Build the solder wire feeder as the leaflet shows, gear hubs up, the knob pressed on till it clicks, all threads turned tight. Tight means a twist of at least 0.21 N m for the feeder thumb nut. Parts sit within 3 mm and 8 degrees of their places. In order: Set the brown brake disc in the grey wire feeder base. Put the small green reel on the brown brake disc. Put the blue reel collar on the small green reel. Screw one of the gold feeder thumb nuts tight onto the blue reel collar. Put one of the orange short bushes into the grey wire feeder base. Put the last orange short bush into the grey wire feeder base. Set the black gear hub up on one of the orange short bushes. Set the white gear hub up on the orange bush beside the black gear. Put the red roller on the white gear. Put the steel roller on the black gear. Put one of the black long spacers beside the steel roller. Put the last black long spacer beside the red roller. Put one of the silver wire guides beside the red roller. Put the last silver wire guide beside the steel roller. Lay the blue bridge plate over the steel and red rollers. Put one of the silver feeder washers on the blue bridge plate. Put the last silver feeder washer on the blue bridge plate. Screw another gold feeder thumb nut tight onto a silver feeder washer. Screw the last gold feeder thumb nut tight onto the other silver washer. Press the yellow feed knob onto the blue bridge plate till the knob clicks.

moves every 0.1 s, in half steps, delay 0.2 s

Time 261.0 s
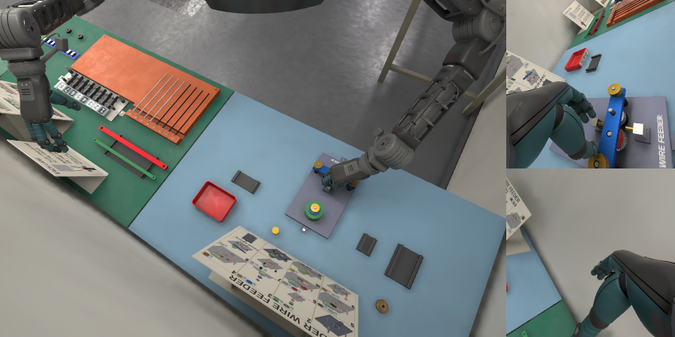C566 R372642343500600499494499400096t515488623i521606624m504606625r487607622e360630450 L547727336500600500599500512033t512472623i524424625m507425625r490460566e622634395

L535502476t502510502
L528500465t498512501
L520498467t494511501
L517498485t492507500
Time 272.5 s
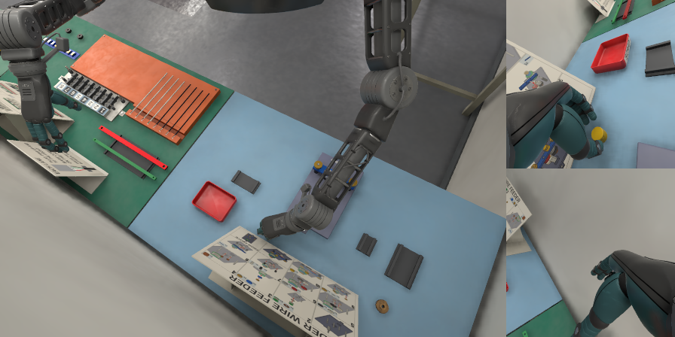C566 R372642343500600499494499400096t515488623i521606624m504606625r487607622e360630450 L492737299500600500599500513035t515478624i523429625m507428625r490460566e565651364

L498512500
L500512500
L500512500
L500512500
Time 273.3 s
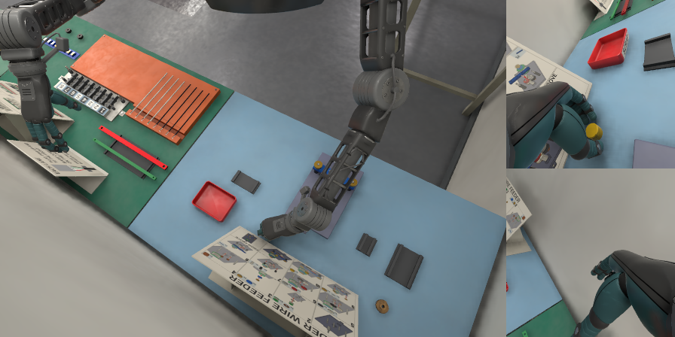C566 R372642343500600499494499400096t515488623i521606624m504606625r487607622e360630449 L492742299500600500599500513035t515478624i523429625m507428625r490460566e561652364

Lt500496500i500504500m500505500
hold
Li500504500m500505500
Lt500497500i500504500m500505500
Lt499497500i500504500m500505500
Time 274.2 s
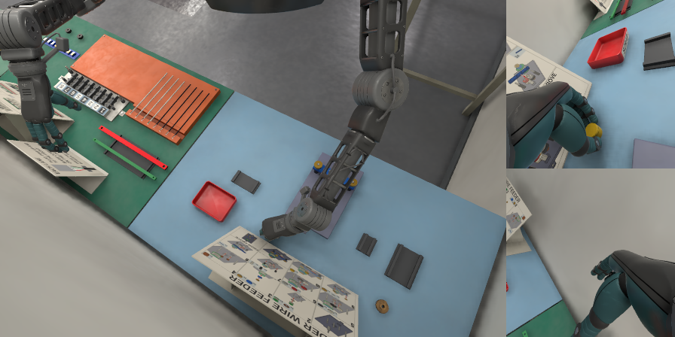C566 R372642343500600499494499400096t515488623i521606624m504606625r487607622e360630449 L492742299500600500599500513019t515472624i523438625m507438626r490460566e561652364

Lt500497500i500501500m500503499
Lt501485496i499504498m499508497r500500498
Lt502477493i499507497m499511496r500500497
L500492500i499508497r500500497
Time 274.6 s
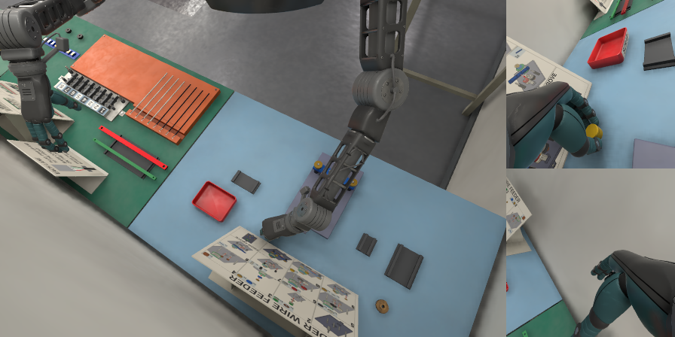C566 R372642343500600499494499400096t515488623i521606624m504606625r487607622e360630449 L492742299500600500599500513017t515471624i523440625m506440625r490460565e561652364

L502472502500496500500i499510497m500510496r500500497
L512452509498490500500m500511495r500500497
L533442528498482500500r500500497
L552442551500476500500t501479493r500499497
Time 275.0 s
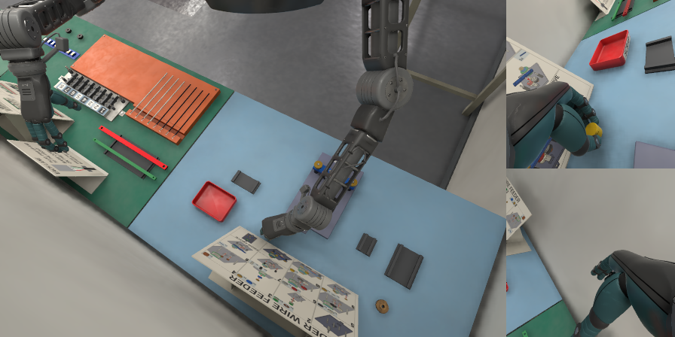C566 R372642343500600499494499400096t515488623i521606624m504606625r487607622e360630450 L493737300500600500599500516015t515470624i524440625m507440626r490460561e568651365

L567450567502472500500t502476492i497511496m499513494r500499497e632478542
L572456576502470502500t502474490i497513495m499514493r500499497
L576462580502468502500t502473490r500499498
L578468582502468502500
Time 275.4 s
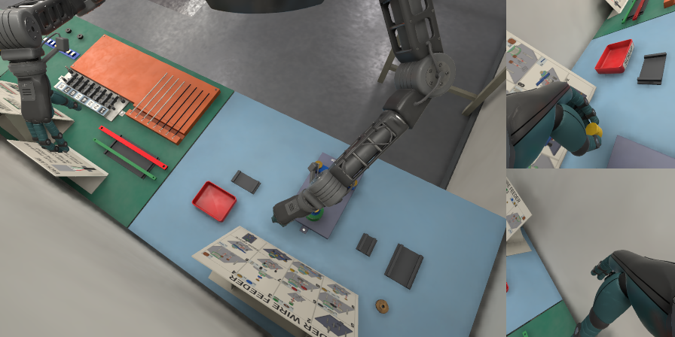C566 R372642343500600499494499400096t515488623i521606624m504606625r487607622e360630450 L506726311500600499594500534015t515470624i524440625m507440625r490459557e593648373

L578472582502468500500m498514493r500499499
L580474578500468500500
L580478580500470500500
L578484578500470500500
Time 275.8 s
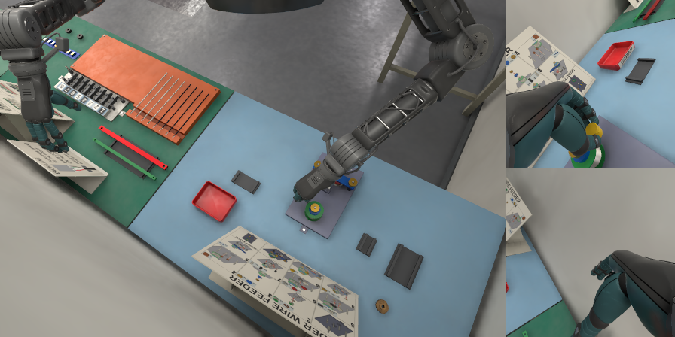C566 R372642343500600499494499400096t515488623i521606624m504606625r487607622e360630450 L522720327500600500584500554014t515470624i524440625m506440625r490457556e613642388

L571496570502472500500
L559508559502476500500
L540520540500482500500
L523526523500488500500
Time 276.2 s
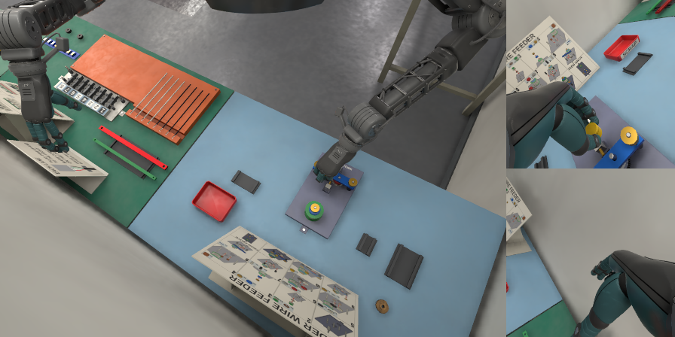C566 R372642343500600499494499400096t515488623i521606624m504606625r487607622e360630450 L536719342500600500572500569014t515469624i524440625m506440625r490457556e625635403

L508520508
hold
L500502500
hold
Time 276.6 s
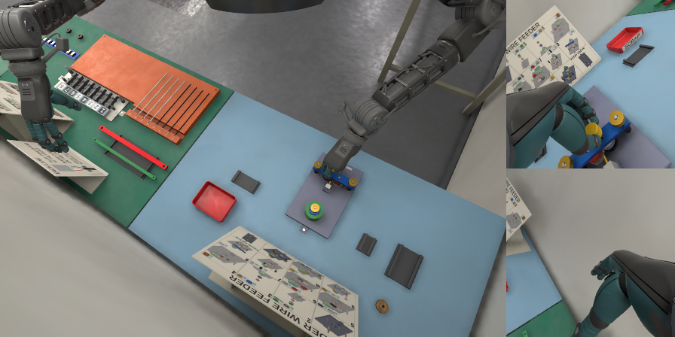C566 R372642343500600499494499400096t515488623i521606624m504606625r487607622e360630450 L539722345500600500568500573014t515469624i524440625m506440625r490457556e625635406

hold
L500502500500498504500
L500506500498498508500
L502510500498500510500
L502512502
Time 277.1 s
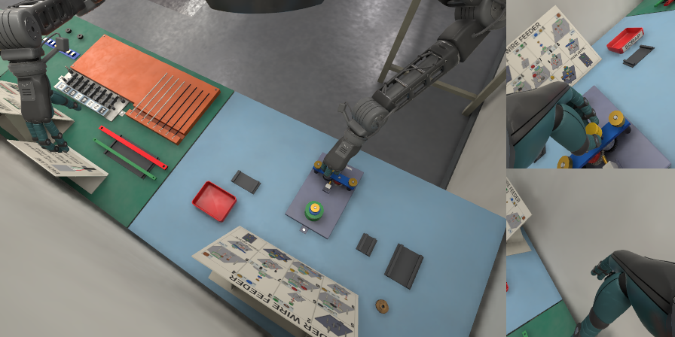C566 R372642343500600499494499400096t515488623i521606624m504606625r487607622e360630450 L539723345497600500568502574014t515469624i524440625m506440625r490457556e626635407

L500512502
L500514502
L500514500
L500514500
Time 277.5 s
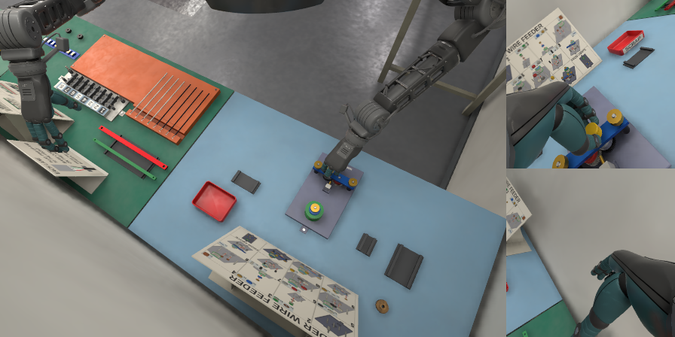C566 R372642343500600499494499400096t515488623i521606624m504606625r487607622e360630450 L540726345495600499568504573014t515469624i524440625m505440625r490457556e625635408

L500512500
L500510500
L500500500
hold
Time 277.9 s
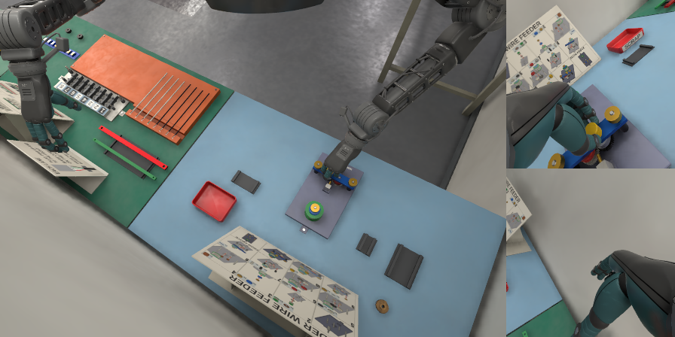C566 R372642343500600499494499400096t515488623i521606624m504606625r487607622e360630449 L539727345495600499568504573014t515469624i524440625m505441625r490457556e625637408

hold
hold
Lt501474490i497514494
hold
Lt501472489m500515493
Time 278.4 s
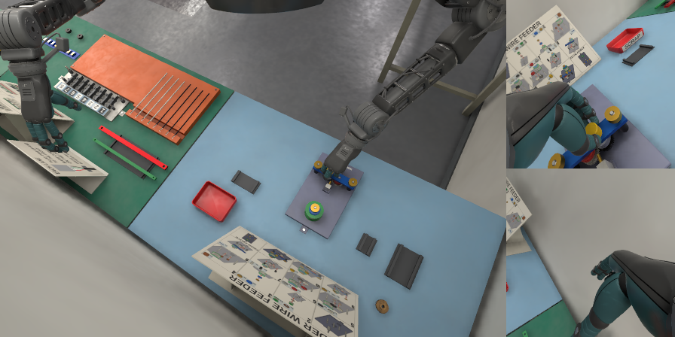C566 R372642343500600499494499400096t515488623i521606624m504606625r487607622e360630450 L539727345495600499568504573014t515470624i524441625m505441625r490457556e625637407

L500504500t501476491i498512495m500513494
L500510500t500478492i498511496m500512494
L500514502t501476491i498512495m500513494
L500518502t501472489i497514495m500514493
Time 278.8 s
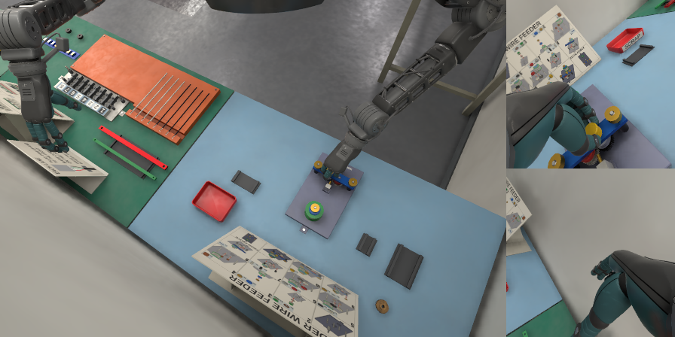C566 R372642343500600499494499400096t515488623i521606624m504606625r487607622e360630449 L539727345495600499568504573014t515470624i524441625m506441625r490457556e625637408

L500522502t502469487i497515494m499515493
L500524504t502467486i497516494
L502526504t504466486i497514494m499516493
L498500500500500500500
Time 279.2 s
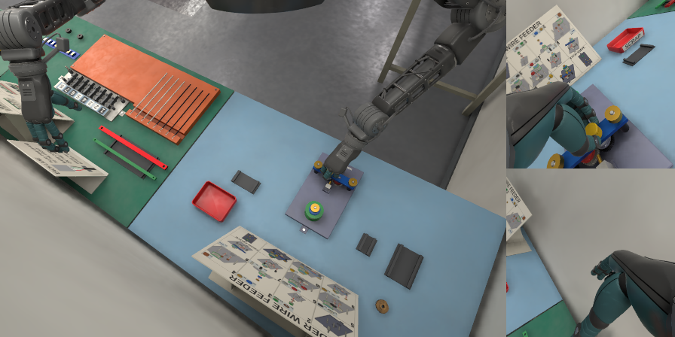C566 R372642343500600499494499400096t515488623i521606624m504606625r487607622e360630450 L539728344494600499568505573014t514471624i524442624m506442624r490457556e624637408

L500498502
L498502504
hold
hold
